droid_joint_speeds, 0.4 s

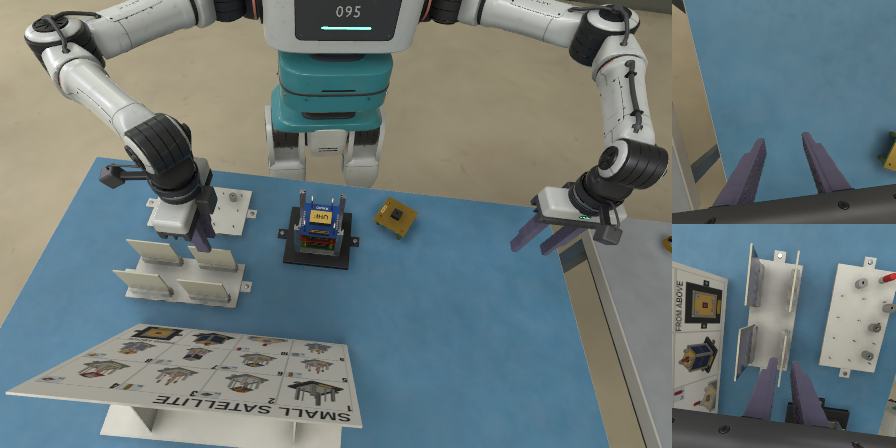R joints 91 53 -85 93 -89 96 142, 494 -296 988, 0 0 -100, -98 20 0, 20. L joints 104 45 -107 70 101 -87 11, 558 350 989, 0 0 -100, -20 -98 0, 52. Torso joints 388. Base. Camera 834 -138 1603, -50 13 -86, 12 99 8

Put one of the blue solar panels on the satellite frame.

[-0.13, 0.01, -0.04, 0.01, -0.09, -0.15, -0.01, 0.85, 0.00, 0.00, 0.00, 0.00, 0.00, 0.00, 0.00, 0.60, 0.000, 0.000, 0.000, 0.000]
